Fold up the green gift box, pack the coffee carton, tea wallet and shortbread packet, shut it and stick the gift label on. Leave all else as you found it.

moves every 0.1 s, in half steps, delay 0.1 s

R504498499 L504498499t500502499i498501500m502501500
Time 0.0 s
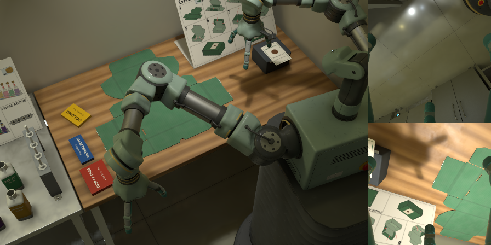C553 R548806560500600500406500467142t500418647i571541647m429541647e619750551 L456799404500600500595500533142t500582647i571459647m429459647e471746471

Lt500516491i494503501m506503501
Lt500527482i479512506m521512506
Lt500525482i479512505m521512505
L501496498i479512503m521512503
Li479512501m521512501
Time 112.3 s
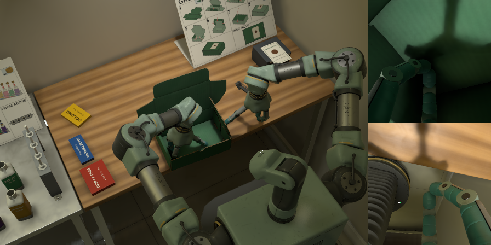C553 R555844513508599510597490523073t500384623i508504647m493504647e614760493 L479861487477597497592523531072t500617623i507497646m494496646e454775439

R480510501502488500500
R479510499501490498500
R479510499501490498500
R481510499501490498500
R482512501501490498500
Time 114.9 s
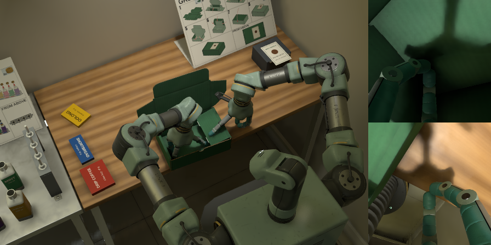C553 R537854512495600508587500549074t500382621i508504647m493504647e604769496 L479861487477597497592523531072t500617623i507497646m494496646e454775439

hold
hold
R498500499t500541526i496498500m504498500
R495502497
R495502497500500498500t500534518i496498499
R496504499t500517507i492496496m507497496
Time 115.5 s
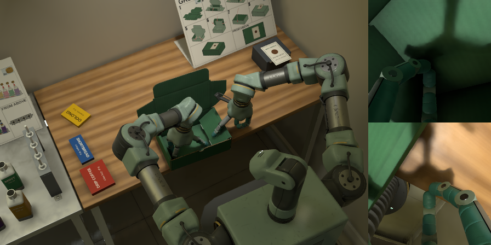C553 R537854511495600508587501550053t500412643i507503648m494503648e604769496 L479861487477597497592523531072t500617623i508497646m494496646e454775439

R496502499500500498500t500512505i490495494m510496494
R496502499t500513503i486494494m514494494 Lt500501500i499498501m499500501
R496502499500500498500t500514502m513495495 Lm498500501
R496502499i488496495m512496495 Lt500499501m497500502
R496502499t500512501i487496493m513496493 Lt500497503i499497501
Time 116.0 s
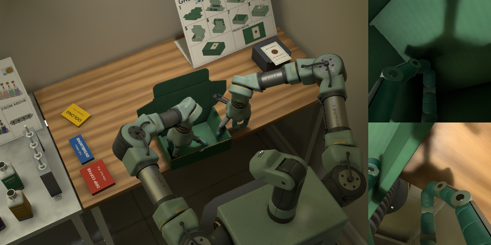C553 R535855510496600507587500550041t500427647i506499648m495498648e602769496 L479861488477597497592523531073t500617622i507497646m493496646e454775439

R496502499t500512501i486496492m514496492 Li499495501m497500503
R494502500t500512500i485496491m514496491 Li499494501
R494502500t500512501i485496491m515496491
R494502500t500512501i484496490m515496490 Lt500501500i500502499m499500500
R494502500t500512501i484496490m516497490 Lt500500501m498500500
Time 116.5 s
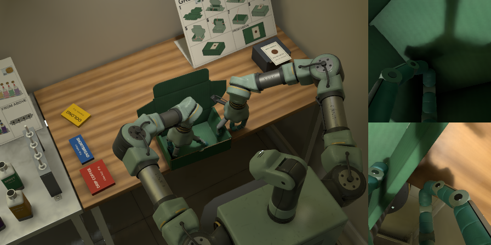C553 R534855510496600506587500550038t500434647i506496647m495495647e601770496 L479861487477597497592523531074t500617623i507492648m494496647e454775439

R492502500t500511501i483496489m516497489 Li499505498m497500500
R492504500t500510501i483497489m517497489 Lt500499501i499507498m496499501
R491504498t500510500i483497488m517497488 Lt500498502i499509498m496497503
R493504498500500500500t500509500i482497488m518497488 Lt500499501i499510498m496496504
R493504498498500500500t500509500i482496487m518497488
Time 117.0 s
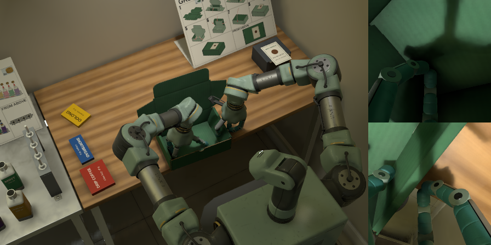C553 R531855509496600506587500550034t500444647i505493644m495493644e598770496 L479861488477597497592523531073t500618621i507497646m493497645e454775439

R493506498t500508500i482496487m518497487 Li500497501m500499502
R491506498499502502500t500508500i481496487m519496487 Lt500499501i500491502m499498502
R491506498t500508499i481497486m519497486 Lt500499502i500486503m499498503
R491506498499500502500t500508499m519497486 Li500485503m498498503
R491506496t500508499i480497485m520497485 Lt500498503m497498504
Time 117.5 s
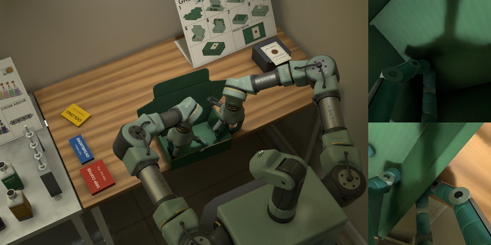C553 R529856508494600505587503550032t500451647i505490642m495490642e598772497 L480861487477597497592523531075t500618622i507491648m494496646e454775439

R491508498t500508499i478497485m522497485 Lt500496504i500503500m495497504
R489510499500496498500t500508499i476496484m524497484
R489512499500494498500t500508499i475495483m526496484
R489512499t500509499i473494482m527495482
R491512498500496498500t500510499i472493480m529494480
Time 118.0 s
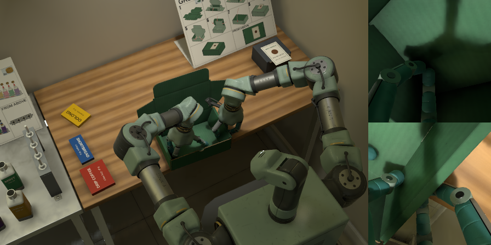C553 R528857508494600504586503551028t500455646i504492642m495491642e596772497 L480861488477597497592523531075t500616623i508490649m495495647e454775439

Rt500511499i471491479m531493478
Rt500511498i470491476m533492476
Rt500512497i469490474m534491474
Rt500514497i468489473m535491472
Rt500514497i467489472m536490471
Rt500517502
hold
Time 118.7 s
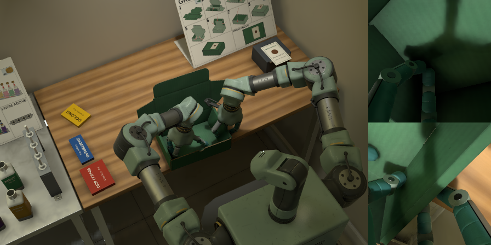C553 R528858508494600504585503553024t500457646i503494645m494492645e596773497 L480861488477597497592523531075t500616623i508490649m495495647e454775439

Ri466488471m537490470
hold
Rt500515498
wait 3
R498512499
hold
hold
Rt500521499
Rt500520499
Rm537488469
Rt500519498
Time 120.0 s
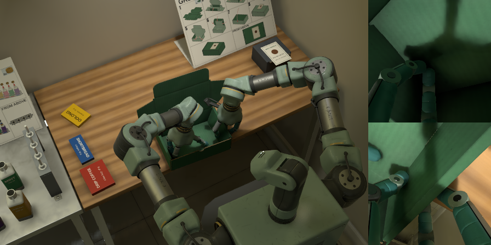C553 R527857508493600503585505553019t500460652i503496646m494495647e596773497 L480861487477597497592523531075t500616623i508490649m495495647e454775439

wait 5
R500514500499500502500
R502516501495500512500
R502518501492500518500
R502518501491500521500
R502516501491500523500
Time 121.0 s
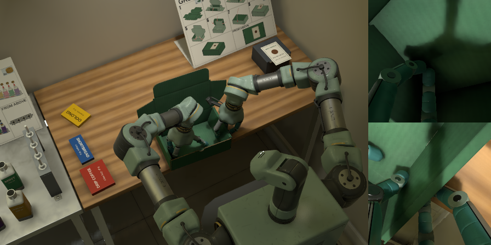C553 R527857508486599500584512553020t500460652i503496646m494494647e601775497 L480861488477597497592523531075t500616623i508490649m495495647e454775439

R502516501491500521500
R500514500494500516500
hold
hold
hold
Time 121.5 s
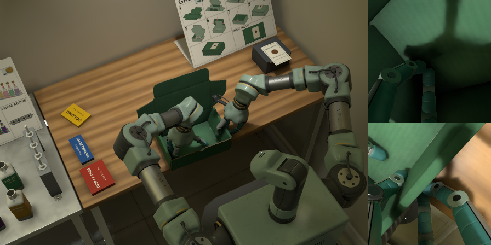C553 R528858508472596495582527551022t500458653i503495646m494493646e610781497 L480861488477597497592523531075t500616623i508490649m495495647e454775439

R495506497503500489500
R493506498508500482500
R493506496510500475500
R493506496511500472500
R493506498511500470500
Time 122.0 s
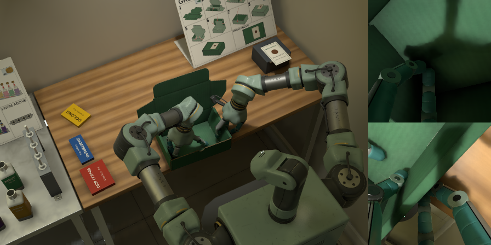C553 R528858508481598499583517552021t500459653i503496646m494494647e603777497 L480861488477597497592523531075t500616623i508490649m495495647e454775439

R493508498511500470500
R496508499509500477500
R498510499
hold
hold
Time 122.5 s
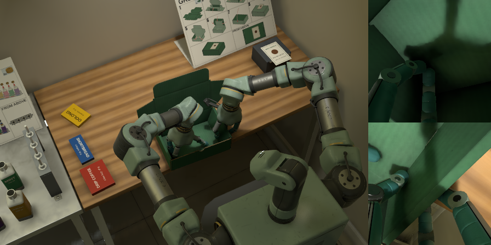C553 R527857508494600503585503553020t500459652i503496646m494495647e595773497 L480861487477597497592523531075t500616623i508490649m495496647e454775439

R500512500503500495500t500524494
Rt500529494
hold
hold
hold
hold
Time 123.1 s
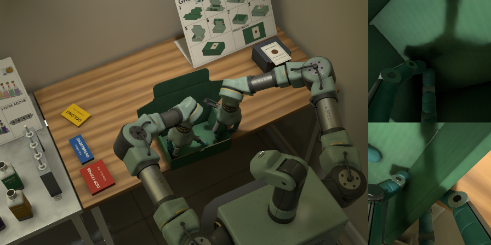C553 R527857508494600504585503553018t500461652i503497647m494496647e595773497 L480861487477597497592523531075t500616623i508491649m495496647e454775439

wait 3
R504514501499500504500
R504514501495500514500
R507514502490500519500
R505514503489500521500
R505514503489500523500
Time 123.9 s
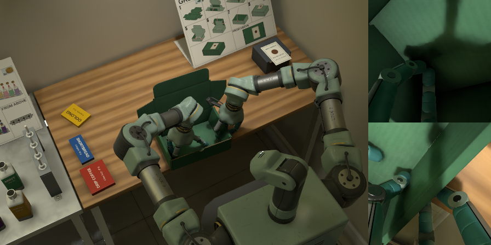C553 R527858508485599500584513553017t500463653i503497647m494495647e600775497 L480861488477597497592523531075t500616623i508491649m495495647e454775439

R502512501491500523500
R500510502494500518500t500524494
R498508500t500525494
Rt500524493
Rt500524493
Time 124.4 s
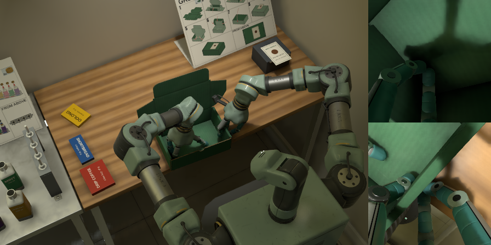C553 R528859508472596495582526552014t500469652i504495647m495494647e609781497 L480861488477597497592523531075t500616623i508491649m495495647e454775439

Rt500524493
Rt500525493
Rt500491499i493503495m509504495
Rt500475500i504509500m498511500
Rt500469500i503508500m499510500
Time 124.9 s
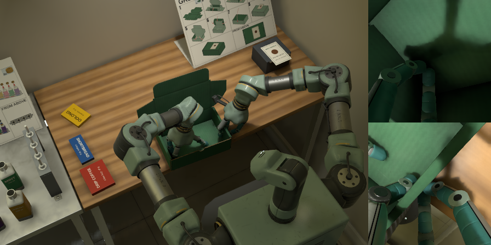C553 R528859508473596495582526552014t500469652i505497646m494495646e609781497 L480861488477597497592523531075t500616623i508491649m494495647e454775439

Rt500469498
Rt500469494
Rt500470491
Rt500471488
Rt500472484
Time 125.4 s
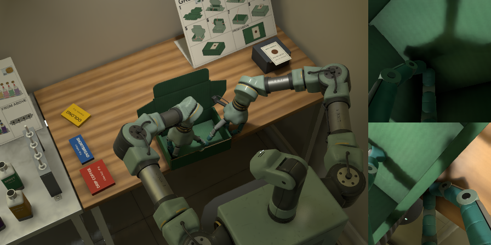C553 R528860508472596495582526552055t500411643i508504647m493504647e609781497 L480861488477597496592523531075t500616623i508491649m494495647e454775439

Rt500478485
Rt500484488
Rt500490492
Rt500493494
Rt500497497
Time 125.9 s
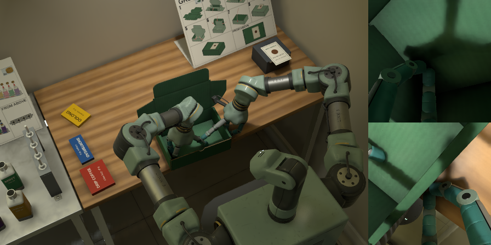C553 R528860508472596495582526552072t500385625i508504647m493504647e609781497 L480861488477597496592523531075t500616623i508491649m494495647e454775439

Rt500500499
Rt500501501
Rt500500499
Rt500498498
R497500497t500498498
hold
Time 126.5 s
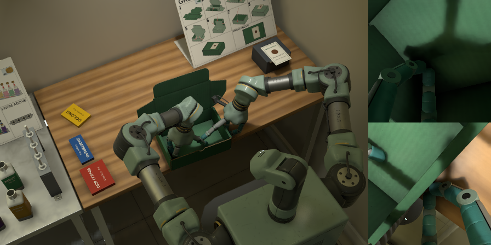C553 R528860508472596495582526552073t500384624i508504647m493504647e609781497 L480861488477597496592523531075t500616623i508491649m494495647e454775439

hold
hold
R504472499503492489500
R506442500507484478500
R504414501511476477500
R497406497510472481500
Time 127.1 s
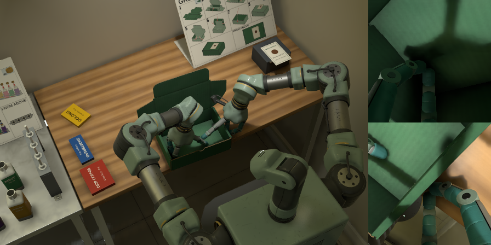C553 R528856508477597496581521555074t500383622i508504647m493504647e607777497 L480861488477597496592523531075t500616623i508491649m494495647e454775439

R479418489511476485500
R460438481509480487500
R463472483508488490500
R477502489
R491522496e482506501
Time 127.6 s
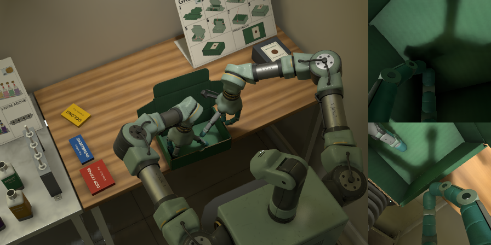C553 R524841506490599501572507569074t500383622i508504647m493504647e596764495 L480861488477597497592523531075t500616623i508491649m494496647e454775439

R498528500
R500524500
Ri499501500m500503501
Ri498503501m500505502
Ri498505502m500507504
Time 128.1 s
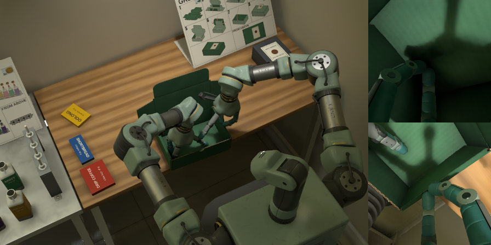C553 R523843506490599501572507569073t500383622i507503646m493502645e596764495 L480861487477597497592523531075t500616623i508491649m495495647e454775439

Ri497506502m502507503
Ri497507502m504508503
Rm503509503
hold
R500518502t500540525i496497499m503498500
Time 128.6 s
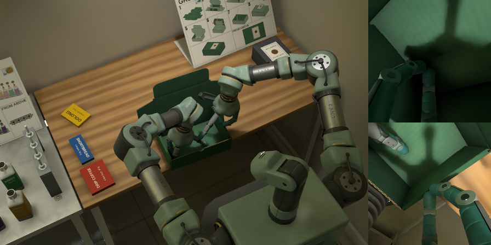C553 R523842505490599501572507569073t500383622i507505648m494504647e596764495 L480861487477597497592523531075t500616623i508491649m495496647e454775439

R500502502
R512494505496502501500t500531516
R528492511495502505500t500518503i497499499
R537506515492508508500t500516501m503500499
R532532512492516510500t500515500
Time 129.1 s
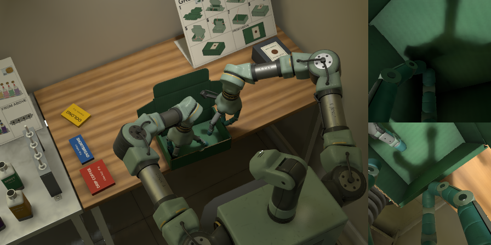C553 R527842507488599499573510568040t500431647i507502648m494502648e600765495 L480861488477597496592523531075t500616623i508491649m494496647e454775439

R520558505490522511500t500513500
R509572502492526510500t500511500
R502564500494522508500t500508500
R498544499499516502500t500506500
R495526497503510497500t500504500
